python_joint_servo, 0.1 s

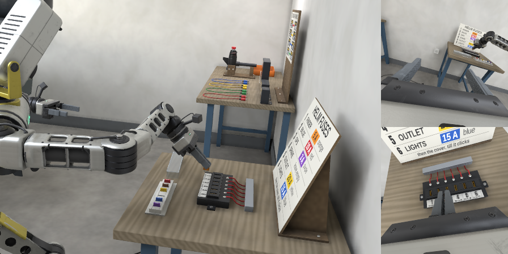R joints 90 22 -83 80 -137 91 82, 634 -155 83, 63 -33 -70, -46 -89 0, 4. L joints -28 16 79 128 118 -81 136, 253 411 104, 89 -45 -7, -44 -89 8, 110. Torso joints 222. Base. Camera 172 -1259 572, 33 90 -30, 95 -32 7
right.servo_j([1.566, 0.391, -1.450, 1.400, -2.389, 1.595, 1.425])
right.gripper.move(0.004)
left.servo_j([-0.487, 0.285, 1.372, 2.238, 2.061, -1.407, 2.377])
left.gripper.move(0.110)
torso.move(0.222)
base.move(0.000, 0.000, 0.000)

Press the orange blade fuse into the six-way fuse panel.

right.servo_j([1.558, 0.268, -1.461, 1.156, -2.411, 1.487, 1.359])
right.gripper.move(0.000)
left.servo_j([-0.486, 0.285, 1.372, 2.237, 2.062, -1.408, 2.376])
